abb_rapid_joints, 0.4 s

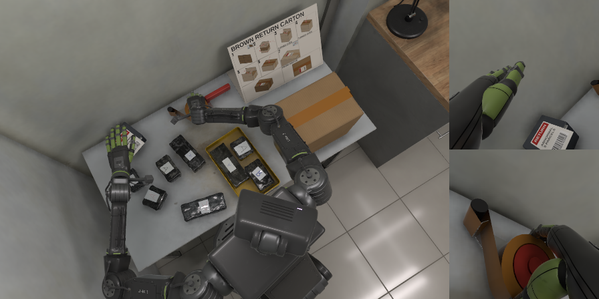R joints 62 22 -82 60 30 -62 79, 641 -192 40, 1 0 -100, 90 -43 0, 96, tips 16 -3 125, 21 112 119, 4 114 121, -13 111 119, -28 108 100. L joints 51 43 -54 98 43 -37 22, 611 134 235, 40 -24 -89, -77 44 -46, 30, tips 56 -104 74, 26 -144 97, 4 -153 102, -18 -145 97, -40 -123 85. Torso joints 456. Base. Camera 40 53 1482, 25 -15 -96, -67 -74 -6
T_ROB_R: MoveAbsJ [61.5,22.4,-82.2,59.9,30.3,-61.7,79.4], vmax, fine, tool0;
T_ROB_R: g_MoveTo 96.0;
T_ROB_R: Set_thumb [16.2,-3.2,125.2];
T_ROB_R: Set_index [21.1,111.8,119.4];
T_ROB_R: Set_middle [3.6,113.7,120.7];
T_ROB_R: Set_ring [-12.7,110.6,119.2];
T_ROB_R: Set_little [-28.4,107.9,99.9];
T_ROB_L: MoveAbsJ [50.7,43.4,-53.8,98.3,43.4,-37.5,22.0], vmax, fine, tool0;
T_ROB_L: g_MoveTo 29.7;
T_ROB_L: Set_thumb [55.9,-103.5,74.0];
T_ROB_L: Set_index [26.2,-143.6,97.3];
T_ROB_L: Set_middle [4.2,-152.9,101.9];
T_ROB_L: Set_ring [-17.6,-145.2,97.3];
T_ROB_L: Set_little [-39.9,-122.8,85.1];
Set_torso [456.3];
Set_base [0.0,0.0,0.0];

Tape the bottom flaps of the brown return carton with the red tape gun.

T_ROB_R: MoveAbsJ [64.0,24.9,-82.8,66.0,31.9,-65.6,80.3], vmax, fine, tool0;
T_ROB_R: g_MoveTo 86.5;
T_ROB_R: Set_thumb [14.3,28.7,127.2];
T_ROB_R: Set_index [20.0,96.8,124.4];
T_ROB_R: Set_middle [4.5,101.9,122.6];
T_ROB_R: Set_ring [-11.7,103.3,121.2];
T_ROB_R: Set_little [-28.3,108.1,100.0];
T_ROB_L: MoveAbsJ [50.5,43.5,-53.7,98.5,43.3,-37.5,22.1], vmax, fine, tool0;
T_ROB_L: Set_thumb [55.9,-103.6,73.9];
T_ROB_L: Set_index [26.3,-143.7,97.4];
T_ROB_L: Set_middle [4.2,-152.6,102.2];
T_ROB_L: Set_ring [-17.6,-144.8,97.7];
T_ROB_L: Set_little [-39.9,-122.5,85.1];
Set_base [0.0,-0.1,0.0];
